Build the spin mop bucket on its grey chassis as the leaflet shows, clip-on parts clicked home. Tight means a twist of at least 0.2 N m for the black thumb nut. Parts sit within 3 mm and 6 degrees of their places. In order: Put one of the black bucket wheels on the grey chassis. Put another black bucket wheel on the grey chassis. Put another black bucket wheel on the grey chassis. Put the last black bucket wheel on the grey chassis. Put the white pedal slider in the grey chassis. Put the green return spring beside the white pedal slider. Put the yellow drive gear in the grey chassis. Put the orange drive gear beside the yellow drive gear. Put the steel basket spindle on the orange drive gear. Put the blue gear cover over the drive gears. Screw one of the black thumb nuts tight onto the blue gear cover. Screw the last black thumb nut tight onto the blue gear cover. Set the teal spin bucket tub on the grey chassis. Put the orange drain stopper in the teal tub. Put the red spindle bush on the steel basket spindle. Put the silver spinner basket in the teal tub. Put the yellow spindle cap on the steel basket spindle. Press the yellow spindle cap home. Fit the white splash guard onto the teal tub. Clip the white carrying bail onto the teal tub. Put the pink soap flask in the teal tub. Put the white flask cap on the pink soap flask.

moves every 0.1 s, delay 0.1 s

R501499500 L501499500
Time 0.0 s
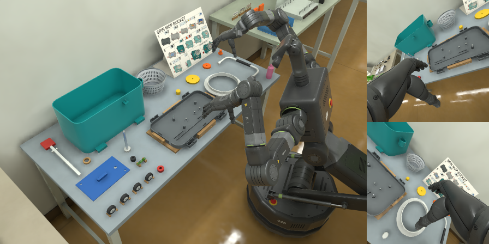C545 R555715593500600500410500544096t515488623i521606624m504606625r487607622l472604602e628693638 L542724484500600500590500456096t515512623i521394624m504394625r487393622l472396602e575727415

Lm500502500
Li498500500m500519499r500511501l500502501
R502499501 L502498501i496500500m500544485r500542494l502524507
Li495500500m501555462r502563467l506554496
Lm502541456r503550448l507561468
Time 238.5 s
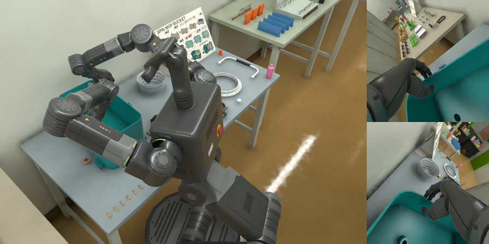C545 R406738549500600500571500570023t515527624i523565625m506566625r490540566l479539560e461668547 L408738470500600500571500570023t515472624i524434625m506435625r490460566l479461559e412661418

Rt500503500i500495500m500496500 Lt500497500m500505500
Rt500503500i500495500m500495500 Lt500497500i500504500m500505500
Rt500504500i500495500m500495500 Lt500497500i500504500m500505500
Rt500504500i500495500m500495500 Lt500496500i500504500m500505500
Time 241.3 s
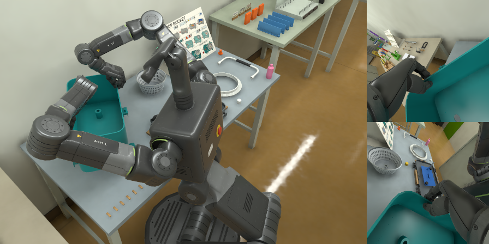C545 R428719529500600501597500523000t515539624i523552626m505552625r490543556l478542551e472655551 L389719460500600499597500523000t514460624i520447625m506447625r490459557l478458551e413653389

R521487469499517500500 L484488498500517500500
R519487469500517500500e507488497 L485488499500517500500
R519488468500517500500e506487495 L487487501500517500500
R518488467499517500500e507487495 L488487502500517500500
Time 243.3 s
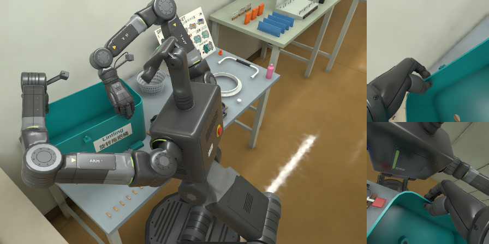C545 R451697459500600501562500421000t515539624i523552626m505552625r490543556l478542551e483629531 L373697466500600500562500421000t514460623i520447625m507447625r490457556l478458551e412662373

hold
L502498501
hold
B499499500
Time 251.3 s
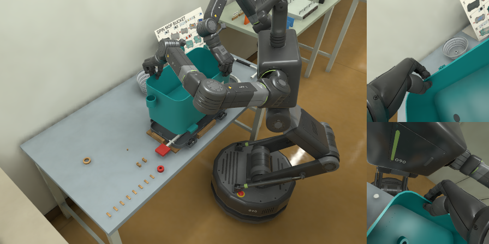C545 R551711544500600500575500434000t515539624i524551626m505552625r490543556l478542551e561633621 L472711537500600500575500434000t513460623i520447625m506448625r490457556l478458551e526667451

R500529501 L500529502
R500526501 L501526500
R502525501 L503525500
R503523501t502533482i494480490e487514499 L503523500t503469485m499517489
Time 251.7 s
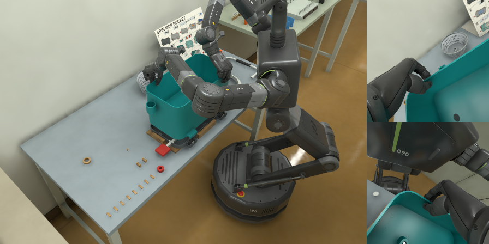C545 R550721544500600500575500434000t515539624i524551626m505552625r490543556l478542551e555639621 L471721537500600499575499434000t513460623i520447625m506447625r490457556l478458551e525672450

R502517501e487516503 L502517501
R501509501 L501509501
hold
hold
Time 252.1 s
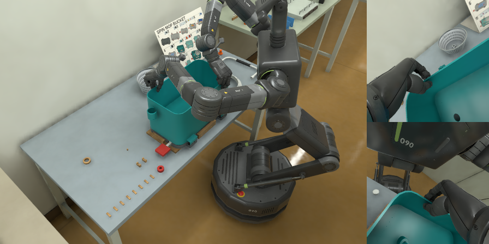C545 R550729544500600500575500434000t514539624i523551626m504552625r490543556l478542551e550644622 L472729537500600499575499434000t513460624i520447625m506448625r490457556l478458551e524675450

hold
R501500500 L502499501
L501499501
R501501501 L501501501
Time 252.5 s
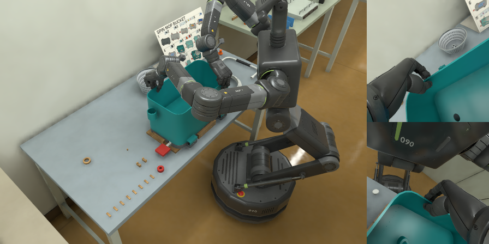C545 R550730544500600500575500434000t514539624i523551626m504552625r490543556l478542551e550644621 L472730537500600499575499434000t513460624i520447625m506448625r490457556l478458551e524675450

R501504501 L501504500
R501506501 L501506500
R500508501 L501508500
R500510501 L501511500
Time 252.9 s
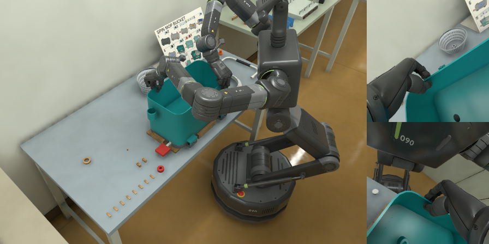C545 R551730544500600500575500434000t514539624i523551626m504551625r490543556l478542551e549644621 L472730537500600500575500434000t513460624i520448625m506448625r490457556l478458551e524676450

R500511501t505533483i496482491m500485490 L501512500e499502501
Le499502501
R500511502 Lt507468483m499516491
R500511502
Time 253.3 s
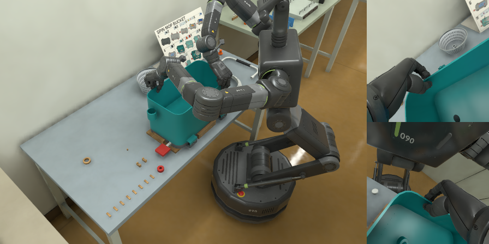C545 R551731544499600500575500434000t515538624i523550625m506551624r490543556l478542551e549645621 L472730537499600500575501434000t513460624i520448624m506448625r490457556l478458551e524676450

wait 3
R500512502 L501512500
hold
hold
R501508501t502518493i498491496m499493496 L502508500t503483494i501508497m500508496
R501503501t500501500i500499500m500499500 L502503500500500499500t500499500i500501500m500501500
R501500500t500499500i500501500m500501500 L502500500t500501500i499499500m500499500
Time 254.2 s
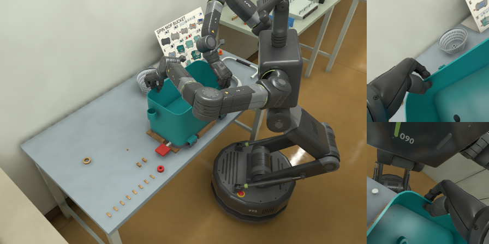C545 R551731544499600500575500434000t515537624i523551625m506551624r490543556l478542551e549645621 L472730537499600500575500434000t513461624i521448625m507447625r490457556l478458551e524676450

R501498500t500499500i500501500m500501500 L503498501t500501500i499498500m499499500
R502497501t500499499i499502499m500502499 L503497501t500501499m500498499
Rt500498499i499502499m500502499 Lt500502500i499498500m500498500
Rt500492500i501512499m500510500r500499504l501498502 L502498500t501508500i500491500m500489500r500501504l500501503
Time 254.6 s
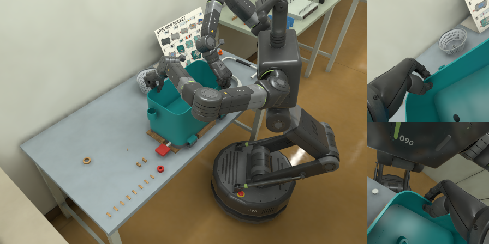C545 R550730544500600500575500434003t515535624i523553625m507554624r490543556l478542551e549644621 L472730537500600500575500434003t513463624i520445625m506445625r490457556l478458551e524676450

Rt500491500i501512500m500511501l501498503 L501499500i501490500r500501503
Rt500494501r500498507l500498505 Lt501506500i502493500r500502507l501502506
Rt500499501m500504501l500499504 Li503497500r500501504
Rr500501503 Lt501501500l500500503
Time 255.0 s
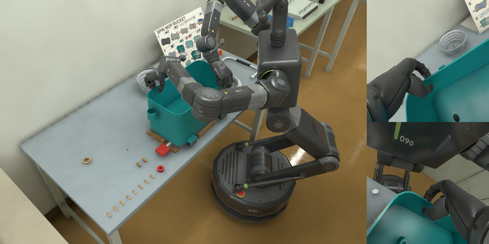C545 R551730544500600500575500434023t515527624i523565625m507564624r490541562l478539555e550644621 L472730537500600500575500434021t514471624i521436625m506435625r490459561l479460556e524676450

R500500501r500500502l501500502 L500500501i502499500r500500502l500500502
Rr500500502 Lr500501503l500500502
Rl500500502 Lr500500502
R501500500r500499501 Lr500500502
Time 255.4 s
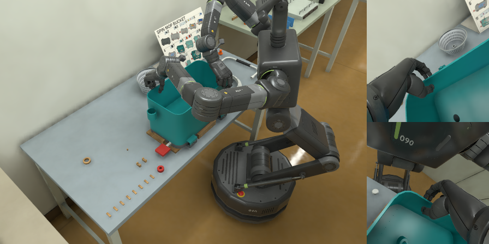C545 R550730544500600500575500434022t515528625i523565625m507565625r490541565l479539558e550644621 L472730537500600500575500434022t515472624i523435625m506434625r490460565l478461559e524676450

Rr500499501
hold
R501494501t500495499i500505500m500506500 L501494501
R501483501t500491499i500509500m500510500 L501484501
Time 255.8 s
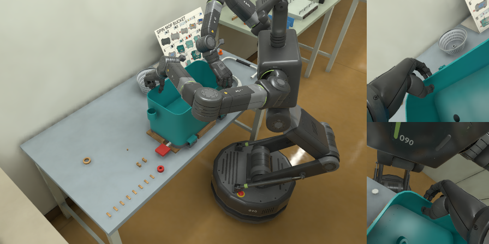C545 R550730544500600500575500434022t515528625i523566625m507565625r490540566l478539559e549644621 L472730537500600500575500434022t515472624i523435625m506434625r490460566l478460559e524676450

R501470502500501500500t500492500 L501471499e503486501
R502458505500502500500 L502460497
R503458517500505500500 L505458488
R505467535500507500500t500499500 L508464473
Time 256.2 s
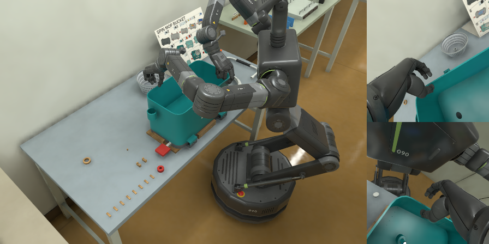C545 R551717545500600500574500433040t515519624i523574625m507575625r490540566l478539559e554640623 L472718536500600500575500434022t515472624i523435625m506434625r490460566l478460559e526671450

R506482549500508500500 L510475458
R507497555500509500500 L511489451e526505463
R507508557501509500500e531520554 L512500447
R507514557501509500500e529532556 L512508447
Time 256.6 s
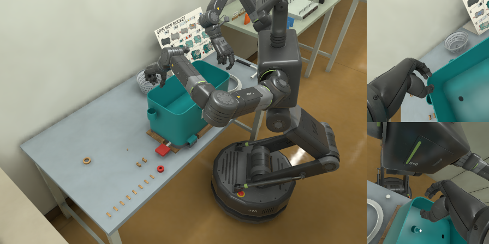C545 R552712564500600500566500424041t515519624i523574625m507575625r490540566l478539559e568638641 L476710519500600500575500434022t515472624i523435625m506434625r490460566l478460559e534670438

R506516556501510500500e529543556 L512511448
R506519556500511500500e534548552 L512514448
R506520555500511500500e539550546 L512515449
R506520556501510500500e544549539 L512515448
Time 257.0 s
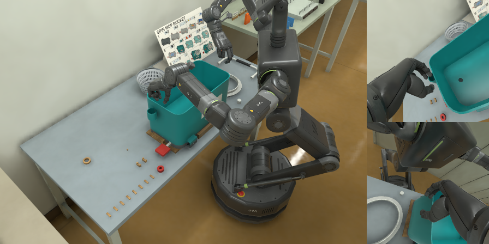C545 R554718587500600499554500416041t515519624i523574625m507575625r490540566l478539559e580654664 L481715497499600500575501434022t515472624i523435625m506434625r490460566l478460559e547677424

R506520556501510500500e546553532 L512515448
R506519556501511500500e547550523 L511514448
R506519555501512500500e549548517 L511514449
R505519555501511500500e546544511 L512514448
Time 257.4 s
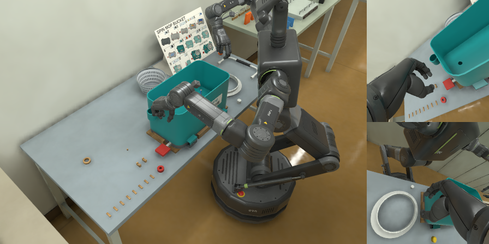C545 R557727609500600499541499409041t515519624i523574625m507575625r490540566l478539559e599675678 L485721476500600500575500434022t515472624i523435625m506434625r490460566l478460559e562686414

R506519555501511500500 L511514450
R505519556502511500500 L510514453
R505520556501511500500 L509511459
R505520556501511500500 L507509466
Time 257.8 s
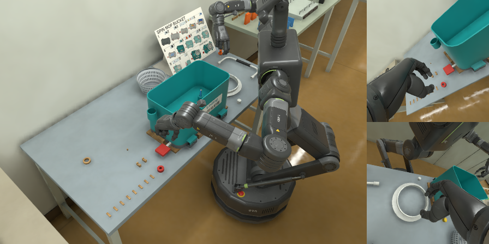C545 R559734631499600500526500403041t515519624i523574625m507575625r490540566l478539559e618692681 L490727456500600500575500434022t515472624i523435625m506434625r490460566l478460559e575692409

R505519556501511500500e526521494 L504506478
R504519557501511499500 L502503490
R504520557501511499500
R505520556501510500500
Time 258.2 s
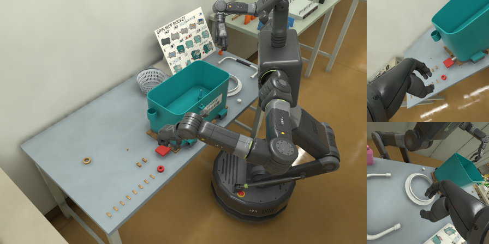C545 R561743654500600499510499401041t515519624i523574625m507575625r490540566l478539559e629701679 L492729448500600500575500434022t515472624i523435625m506434625r490460566l478460559e581695408

R505519556501510500500
R505519556501510500500
R504520556502510500500
R504522555502509500500
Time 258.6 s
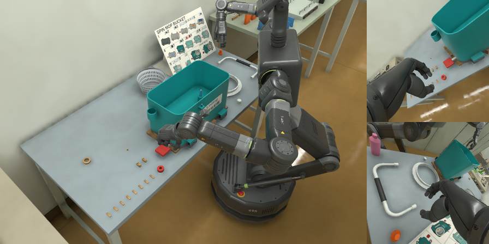C545 R563751676500600499496499400041t515519624i523574625m507575625r490540566l478539559e632702678 L492729449500600500575500434022t515472624i523435625m506434625r490460566l478460559e581695408

R503525551501508500500
R503530544501508500500
R501531531501506500500
R501529517501504500500
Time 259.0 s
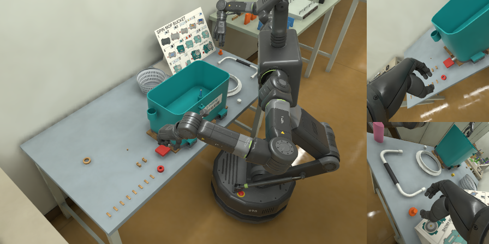C545 R565762695500600500484500401041t515519624i523574625m507575625r490540566l478539559e627699680 L492729449500600500575500434022t515472624i523435625m506434625r490460566l478460559e581695408

R500521507
R499510502501501500500
hold
hold
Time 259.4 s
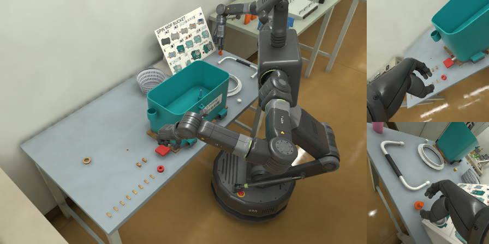C545 R564769698500600500481500402041t515519624i523574625m507575625r490540566l478539559e623697680 L492729449500600500575500434022t515472624i523435625m506434625r490460566l478460559e581695408

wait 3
R499498498 L499500499
hold
hold
L500499499
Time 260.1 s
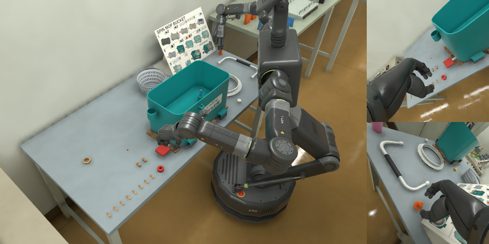C545 R564769698500600500481500402041t515519624i523574625m507575625r490540566l478539559e623697680 L492729449500600500575500434022t515472624i523435625m506434625r490460566l478460559e581695408

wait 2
R501509500t500505500i500496500m500495500
R502518501
R502521501t500505500i500496500m500495500
R500518500t500504500i500496500m500495500
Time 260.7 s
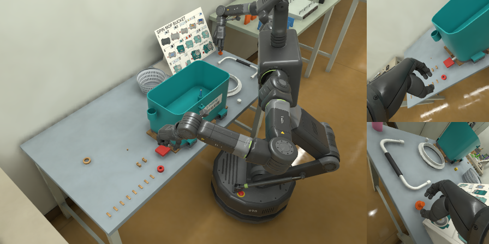C545 R565772698500600500481500402034t515522624i523571625m507571625r490540566l478539559e622696681 L492729448500600500575500434022t515472624i523435625m506434625r490460566l478460559e581695408

R500512500t500504500i500496500m500495500
R500507500t500504500i500496500m500495500
R500502500t500504500i500496500m500495500
Rt500504500i500496500m500495500
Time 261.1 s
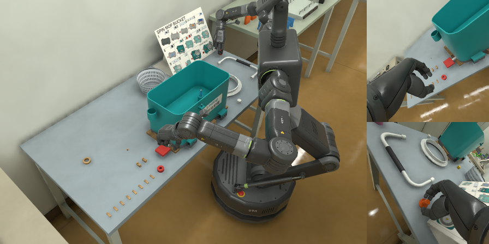C545 R565778698500600500481500402024t515527624i523567625m507565625r490540566l478539559e618696681 L492729448500600500575500434022t515472624i523435625m506434625r490460566l478460559e581695408

Rt500504500i500496500m500495500
Rt500504500i500496500m500495500
Rt500504500i500496500m500495500
Rt500504500i500496500m500495500
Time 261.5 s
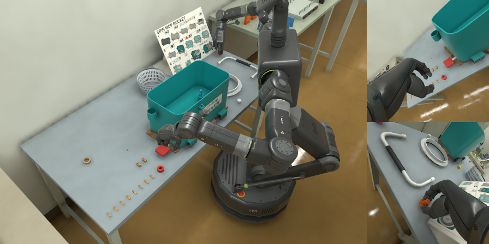C545 R565778698500600500481500402014t515532624i523562625m507559625r490540566l478539559e618696681 L492729448500600500575500434022t515472624i523435625m506434625r490460566l478460559e581695408

Rt499500500i500496500m499500500
Ri500495500
Rt500503499i500499500m500498499
Rt501511497i499498499m500494498r500500499l501500499
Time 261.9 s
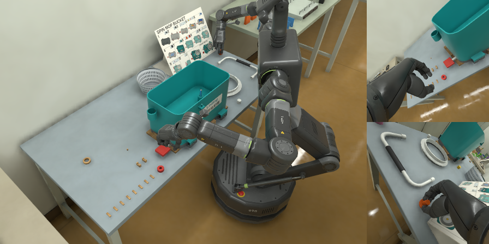C545 R565778698500600500481500402011t515532625i524558626m506558626r490540566l478539559e618696681 L492729448500600500575500434022t515472624i523435625m506434625r490460566l478460559e581695408

Rt502515496i499497498m500493498r500500497l501500497
Rt502515495i499495497m500493497
R500498499t502515496i499493498r500500497l501500497
R499487499t501514496i499493498r500500497l501501498
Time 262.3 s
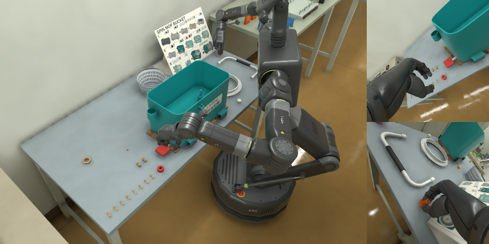C545 R565778698500600500481500402008t515535624i524558625m506556626r490540563l479539557e618696681 L492729448500600500575500434022t515472624i523435625m506434625r490460566l478460559e581695408

R497473497m499492497r500500497l501501498
R492460490500501500500t501514495m499492496r500500497l500500498
R486453482
R479456473500501500500t501515495i498492497r500501497l500500498
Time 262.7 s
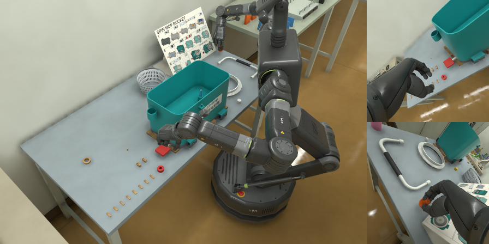C545 R563769696500600500481500402007t516535624i524558625m506556626r490540560l479540554e623697680 L492729448500600500575500434022t515472624i523435625m506434625r490460566l478460559e581695408

R473462466500501500500t501516494m499492496
R469469460500502500500t501517494i498491497m499491496 L499500500
R466474458t501518494r499501499l500501499
R466479457499502500500t501519493i498490496m500490495r499501499
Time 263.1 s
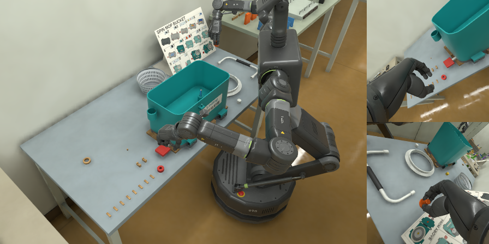C545 R553753684500600501479501402007t516535624i524558625m506556625r491541558l479540552e625697680 L492729448500600500575500434022t515472624i523435625m506434625r490460566l478460559e581695408

R465481456499502500500
R465483456r500501499l500501499
R464483456500502500500
R464483456
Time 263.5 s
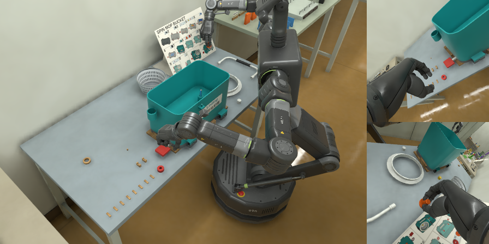C545 R540746666500600501477501403007t516535624i524558625m507556625r490542557l478541551e617693681 L492729448500600500575500434022t515472624i523435625m506434625r490460566l478460559e581695408

R466483456499502500500
R466483456499502501500
R466483455
R467483455500502500500
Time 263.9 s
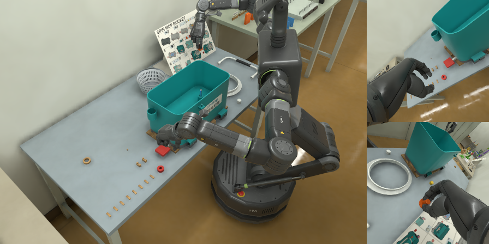C545 R525739648501600500474501403007t516535624i524558625m507556625r490542556l478542551e604688681 L491729448500600500575500434022t515472624i523435625m506434625r490460566l478460559e581695408

R469483454500502500500
R471483453500502501500
R474482452499502501500e465484488
R476482450499502500500e465482485
